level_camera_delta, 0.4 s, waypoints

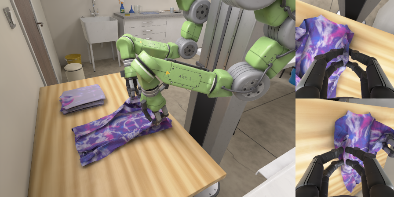R -55 443 661, 17 89 -42, 35 -45 -82, 0, tips 19 -8 144, 18 8 144, -18 8 144, -18 -8 143. L 38 439 497, 16 97 18, 69 2 -72, 0, tips 18 10 145, 18 -6 143, -18 -8 144, -18 8 144. Base. Camera 518, 1 57 82, 100 -1 0

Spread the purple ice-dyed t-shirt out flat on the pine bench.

R500500500500500500499t500521488i500469481m500469481r500531481 L506500488500505497499t500477487i500529482m500532480r500468480 B500500500
